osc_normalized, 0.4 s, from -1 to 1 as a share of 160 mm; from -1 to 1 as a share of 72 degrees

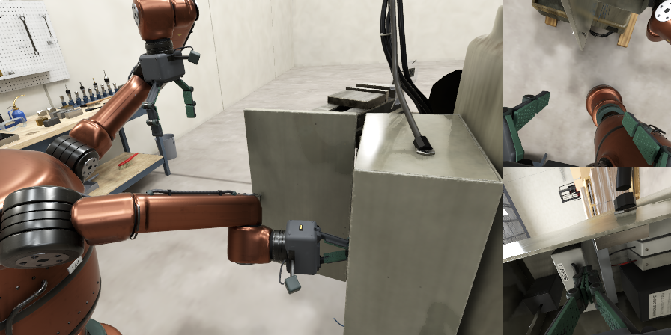R 891 219 1020, 98 20 0, 0 0 -100, 0. L 371 352 1202, 0 0 -100, 0 -100 0, 138. Camera 860 -261 1431, -38 81 -44, 92 38 -9

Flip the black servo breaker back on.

[0.091, 0.017, 0.039, 0.000, 0.000, 0.000, 1.00, 0.001, 0.000, 0.000, 0.000, 0.000, 0.000, -1.00]
